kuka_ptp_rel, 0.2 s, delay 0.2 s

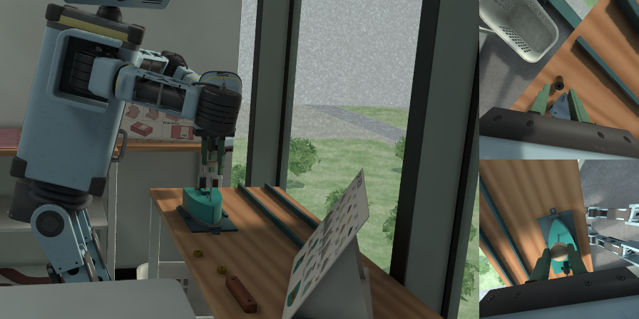R joints 91 32 -85 123 81 -94 -6, 339 -94 993, 0 -1 -100, -99 -12 0, 32. L joints 94 57 -107 113 75 -70 -83, 393 282 875, 0 0 -100, 60 -80 0, 35. Torso joints 497. Base. Camera 160 -1873 1394, 14 97 -21, 99 -13 6

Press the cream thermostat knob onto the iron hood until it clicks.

R: PTP_REL {A1 -2.81, A2 -0.89, A3 -4.21, A4 -2.32, A5 -4.91, A6 3.76, A7 -0.51}
R: GRIP(20.0)
L: PTP_REL {A1 0.09, A2 0.06, A3 0.04, A4 0.11, A5 -0.01, A6 -0.06, A7 0.04}
